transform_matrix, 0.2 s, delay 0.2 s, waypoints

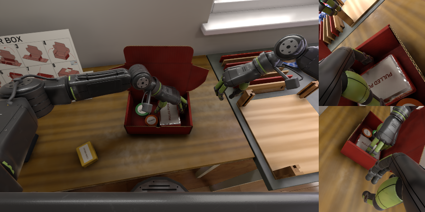R 435 -252 943, -1 0 -100, 4 100 0, 21, tips 15 28 124, 24 64 125, 7 65 125, -10 40 66, -21 39 60. L 428 -45 850, 0 0 -100, -7 100 0, 96, tips 15 10 123, 24 -100 126, 6 -104 125, -10 -40 65, -22 -39 59. Base. Head 0 57. Camera 94 -2 1407, 54 0 -84, 0 -100 0
right matrix: -0.999 0.035 -0.008 0.435 0.035 0.999 -0.001 -0.252 0.008 -0.002 -1.000 0.943; gripper: 0.021; thumb: 0.015 0.028 0.124; index: 0.024 0.064 0.125; middle: 0.007 0.065 0.125; ring: -0.010 0.040 0.066; little: -0.021 0.039 0.060
left matrix: -0.998 -0.069 0.003 0.428 -0.069 0.998 -0.003 -0.045 -0.003 -0.003 -1.000 0.850; gripper: 0.096; thumb: 0.015 0.010 0.123; index: 0.024 -0.100 0.126; middle: 0.006 -0.104 0.125; ring: -0.010 -0.040 0.065; little: -0.022 -0.039 0.059
base: 0.000 0.000 0.000
head: -0.002 0.999

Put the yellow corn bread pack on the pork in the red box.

right matrix: -0.999 0.035 -0.010 0.435 0.035 0.999 0.000 -0.252 0.010 -0.001 -1.000 0.943; thumb: 0.015 0.029 0.124; middle: 0.007 0.065 0.126; little: -0.022 0.039 0.059
left matrix: -0.998 -0.069 0.001 0.416 -0.069 0.998 -0.002 -0.022 -0.001 -0.002 -1.000 0.922; thumb: 0.015 0.010 0.124; index: 0.024 -0.104 0.125; middle: 0.006 -0.103 0.125; ring: -0.010 -0.040 0.066; little: -0.021 -0.039 0.058
base: -0.001 0.000 0.000
